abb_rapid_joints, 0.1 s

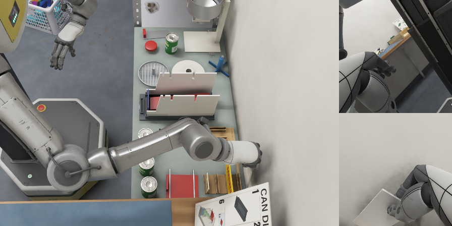R joints 33 41 -27 79 18 -43 38, 812 -402 223, 36 -2 -93, 93 -5 36, 0, tips 17 40 134, 18 56 135, 7 48 68, -11 47 60. L joints -12 44 -40 136 83 -68 -72, 174 88 89, -19 -41 -89, 36 82 -45, 104, tips 9 10 133, 25 -112 135, 7 -113 135, -11 -113 131. Torso joints 819. Base. Camera 508 -772 1188, 6 49 -87, 100 -3 5
T_ROB_R: MoveAbsJ [33.1,40.8,-27.2,78.8,18.2,-43.3,38.0], vmax, fine, tool0;
T_ROB_R: g_MoveTo 0.0;
T_ROB_R: Set_thumb [16.9,40.4,133.8];
T_ROB_R: Set_index [18.0,55.5,135.0];
T_ROB_R: Set_middle [7.1,48.4,67.9];
T_ROB_R: Set_ring [-10.8,47.1,60.3];
T_ROB_L: MoveAbsJ [-11.7,43.8,-39.7,135.5,82.6,-68.0,-71.7], vmax, fine, tool0;
T_ROB_L: g_MoveTo 103.7;
T_ROB_L: Set_thumb [8.8,10.0,133.1];
T_ROB_L: Set_index [24.9,-112.5,134.8];
T_ROB_L: Set_middle [6.5,-112.7,135.3];
T_ROB_L: Set_ring [-11.3,-113.3,131.3];
Set_torso [819.0];
Set_base [0.0,0.0,0.0];

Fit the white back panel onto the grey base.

T_ROB_R: MoveAbsJ [33.0,39.5,-26.9,80.8,15.9,-45.9,39.6], vmax, fine, tool0;
T_ROB_R: Set_thumb [17.7,53.6,129.4];
T_ROB_R: Set_index [19.8,43.9,130.5];
T_ROB_R: Set_middle [7.1,48.2,67.6];
T_ROB_R: Set_ring [-10.8,47.2,60.3];
T_ROB_L: MoveAbsJ [-11.7,43.9,-39.7,135.5,82.6,-68.0,-71.7], vmax, fine, tool0;
T_ROB_L: Set_middle [6.5,-112.6,135.3];
T_ROB_L: Set_ring [-11.4,-113.3,131.3];
Set_base [-0.1,0.1,0.0];
